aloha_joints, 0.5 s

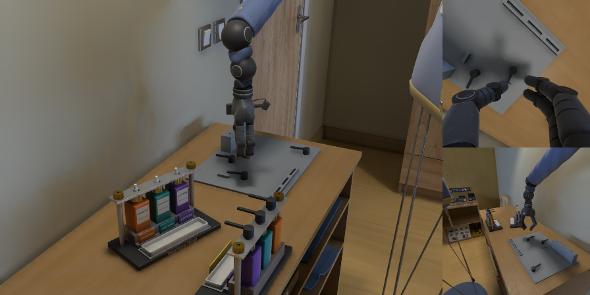R joints 87 62 -118 118 -64 -15 46, 563 -402 120, -1 -1 -100, -11 99 -1, 30, tips 0 -27 176, 15 25 178, -15 25 178. Torso joints 881. Base. Camera 705 1090 841, -5 -90 -43, -100 5 1
[1.523, 1.087, -2.059, 2.057, -1.114, -0.264, 0.802, 0.20, 0.000, -0.027, 0.176, 0.015, 0.025, 0.178, -0.015, 0.025, 0.178, 0.881, 0.000, 0.000, 0.000]

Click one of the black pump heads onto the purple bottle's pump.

[1.469, 1.097, -2.091, 2.020, -1.033, -0.303, 0.714, 0.20, 0.000, -0.028, 0.176, 0.015, 0.026, 0.178, -0.015, 0.025, 0.178, 0.882, 0.000, 0.000, 0.000]
